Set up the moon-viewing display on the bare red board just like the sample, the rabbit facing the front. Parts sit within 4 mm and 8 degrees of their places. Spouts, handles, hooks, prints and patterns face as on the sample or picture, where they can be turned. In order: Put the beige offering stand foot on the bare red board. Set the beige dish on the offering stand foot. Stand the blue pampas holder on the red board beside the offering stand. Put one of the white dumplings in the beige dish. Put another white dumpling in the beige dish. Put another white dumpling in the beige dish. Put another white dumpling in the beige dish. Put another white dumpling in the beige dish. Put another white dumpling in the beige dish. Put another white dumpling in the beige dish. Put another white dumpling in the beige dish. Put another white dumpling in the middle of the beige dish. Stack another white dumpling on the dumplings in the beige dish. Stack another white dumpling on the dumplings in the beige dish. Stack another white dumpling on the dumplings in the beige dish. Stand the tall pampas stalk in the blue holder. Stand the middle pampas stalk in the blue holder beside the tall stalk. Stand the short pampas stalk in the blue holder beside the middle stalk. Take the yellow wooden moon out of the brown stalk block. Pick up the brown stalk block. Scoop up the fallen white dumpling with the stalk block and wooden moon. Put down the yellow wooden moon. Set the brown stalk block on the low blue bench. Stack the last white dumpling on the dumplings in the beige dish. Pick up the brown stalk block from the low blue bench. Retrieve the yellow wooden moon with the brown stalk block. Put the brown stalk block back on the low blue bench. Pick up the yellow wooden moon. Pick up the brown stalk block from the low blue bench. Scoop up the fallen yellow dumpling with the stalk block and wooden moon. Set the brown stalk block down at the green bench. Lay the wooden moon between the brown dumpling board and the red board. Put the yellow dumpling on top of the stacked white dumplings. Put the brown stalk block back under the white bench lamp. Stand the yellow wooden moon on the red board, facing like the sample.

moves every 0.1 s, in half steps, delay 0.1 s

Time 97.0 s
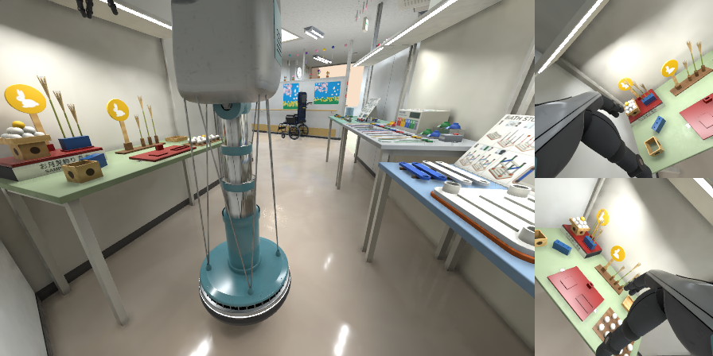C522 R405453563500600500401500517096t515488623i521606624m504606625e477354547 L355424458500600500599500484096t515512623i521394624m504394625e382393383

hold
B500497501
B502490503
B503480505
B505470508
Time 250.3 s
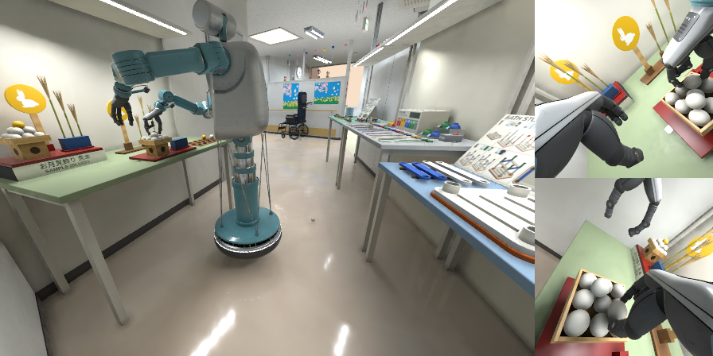C522 R337539530500600500426500433023t515521625i515573626m507545562e396512602 L332521485500600501594500466056t515489624i521418625m504418625e399474418

Rm500499506
R500492500m500499509
R500478500m500499507
R501468506m500500505
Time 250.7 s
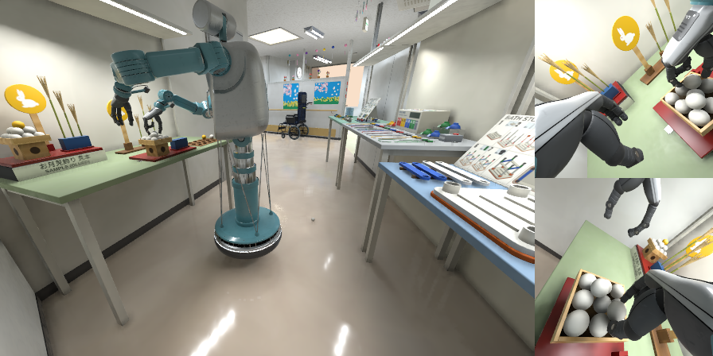C522 R337538530500600500426500433024t515519625i515574626m507543570e396512602 L332521485500600501594500466056t515489624i521418625m504418625e399474418

R505466515500504500500m500501503
R513476539500510500500
R522496566500516500500
R529514589500520498500
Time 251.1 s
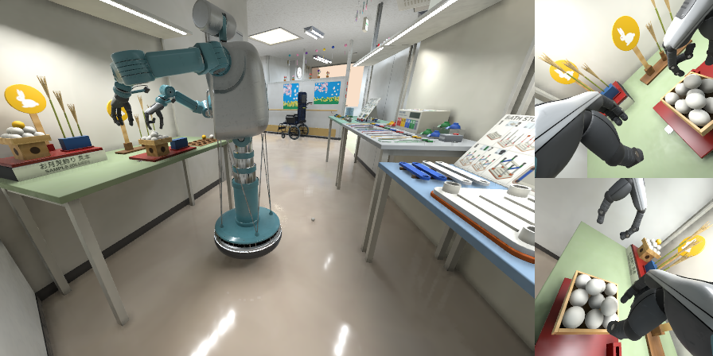C522 R339532536500600500422500437025t515519625i515574626m507544574e396511605 L332521484500600501594500466056t515489624i521418625m504418625e399474418

R533518600500522500500
R534520603500524500500m500500501
R534520603500524498500
R534520605500524498500
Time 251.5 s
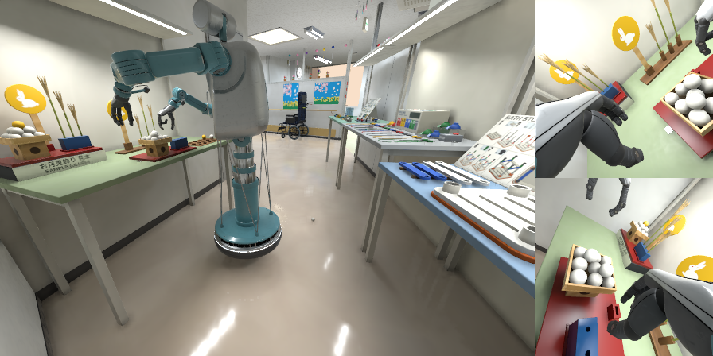C522 R346536557500600499413499451025t515519625i515574626m507544574e407515621 L332521485500600501594500466056t515489624i521418625m504418625e399474418

R532520604502524500500
R532520604502524500500
R534520605500524498500
R534520605500524498500
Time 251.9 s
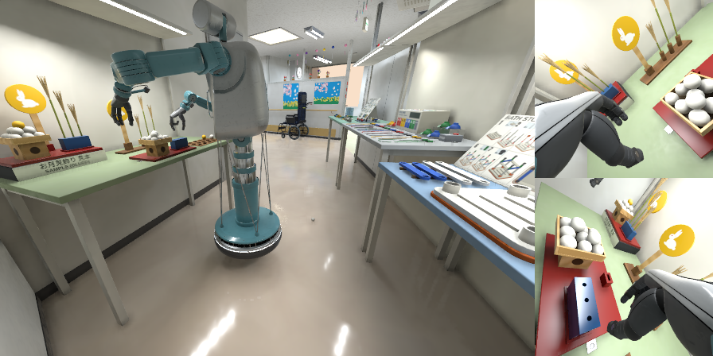C522 R353540579500600500406499467025t515519625i515574626m507544574e422514637 L332521485500600501594500466056t515489624i521418625m504418625e399474418

R534520605500524500500
R532518602500524500500
R534518603502524500500
R534520605502524500500
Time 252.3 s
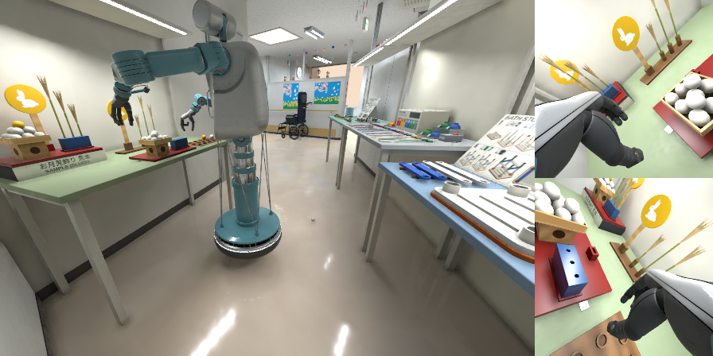C522 R360544602500600499401500484025t515519625i515574626m507544574e438506650 L332521485500600501594500466056t515489624i521418625m504418625e399474418

R534520605500526500500
R532520604500526498500
R534520605500524498500
R534520605502524498500
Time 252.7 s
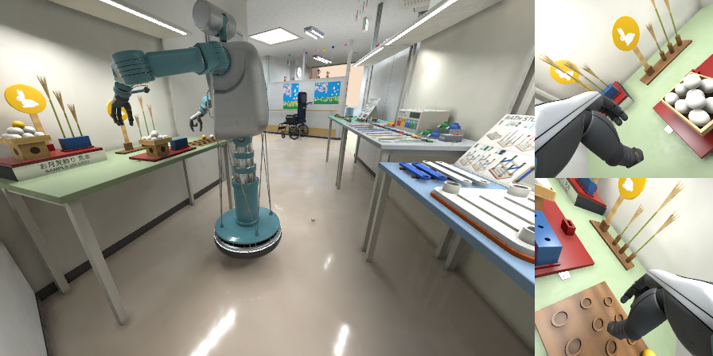C522 R367548624500600500400500502025t515519625i515574626m507544574e453493660 L332521485500600501594500466056t515489624i521418625m504418625e399474418

R536520605502524500500
R536520605502524500500
R536520605500524500500
R533520600500524498500
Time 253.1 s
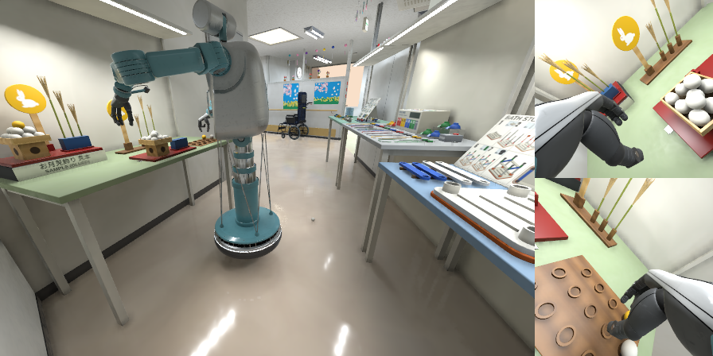C522 R374552646500600500402500519025t515519625i515574626m507544574e465487661 L332521484500600501594500466056t515489624i521418625m504418625e399474418

R529522591502522498500
R521526567502516500500
R513530535500508500500
R504524513500504500500
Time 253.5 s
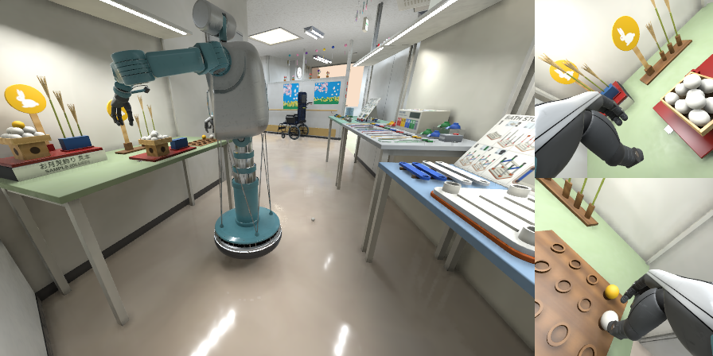C522 R379557663500600500405500533025t515519625i515574626m507544574e472487659 L332521485500600501594500466056t515489624i521418625m504418625e399474418

hold
R500502500
hold
hold
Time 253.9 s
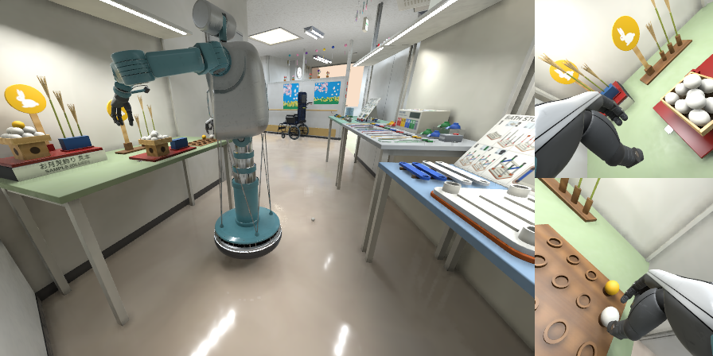C522 R380560664500600500406500534025t515519625i515574626m507544574e472488658 L332521484500600501594500466056t515489624i521418625m504418625e399474418

R500512500t500497500i500503500
R502524500
R502530500
R500528500e492510498
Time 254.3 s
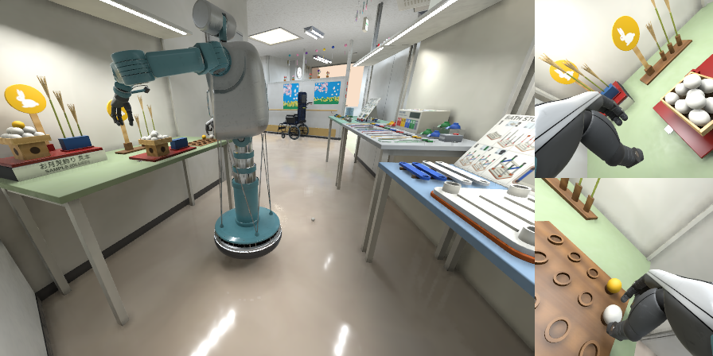C522 R380563664500600500406500534028t515517625i515577626m507544575e471489658 L332521485500600501594500466056t515489624i521418625m504418625e399474418

R498518500e494504501
hold
hold
hold
Rt500504500i500497500
